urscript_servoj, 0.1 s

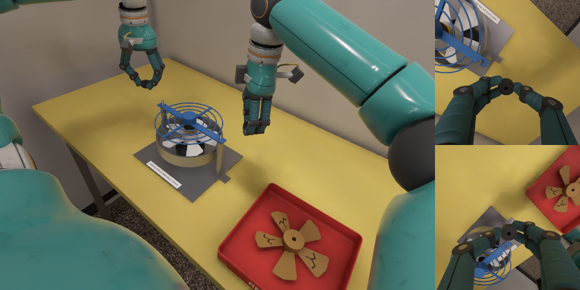R joints 134 24 -66 70 101 -104 -151, 487 100 171, 0 0 -100, -65 -76 0, 17, tips 0 -17 145, 12 16 146, -12 18 146. L joints 18 121 23 100 -61 93 149, 438 409 169, 1 0 -100, -56 83 0, 16, tips 0 17 145, 12 -16 146, -12 -17 146. Torso joints 351. Base. Camera 111 -101 488, 58 44 -68, 65 -76 7
servoj([2.3416, 0.4233, -1.1525, 1.2295, 1.7610, -1.8208, -2.6372]) # right
rq_move(221) # right
set_thumb([0.000, -0.017, 0.145]) # right
set_index([0.012, 0.016, 0.146]) # right
set_middle([-0.012, 0.018, 0.146]) # right
servoj([0.3223, 2.1095, 0.3990, 1.7487, -1.0600, 1.6254, 2.6051]) # left
rq_move(222) # left
set_thumb([0.000, 0.017, 0.145]) # left
set_index([0.012, -0.016, 0.146]) # left
set_middle([-0.012, -0.017, 0.146]) # left
set_torso([0.351])
set_base([0.000, 0.000, 0.0000])

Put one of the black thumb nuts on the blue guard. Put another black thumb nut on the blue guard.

servoj([2.4038, 0.3606, -1.1780, 1.2107, 1.8112, -1.7993, -2.6715]) # right
rq_move(251) # right
set_thumb([0.000, -0.004, 0.141]) # right
set_index([0.012, 0.006, 0.143]) # right
set_middle([-0.012, 0.007, 0.143]) # right
servoj([0.2785, 2.2106, 0.4428, 1.7885, -0.9733, 1.5619, 2.6408]) # left
rq_move(252) # left
set_thumb([0.000, -0.001, 0.137]) # left
set_index([0.012, -0.003, 0.141]) # left
set_middle([-0.012, -0.003, 0.141]) # left
set_torso([0.350])
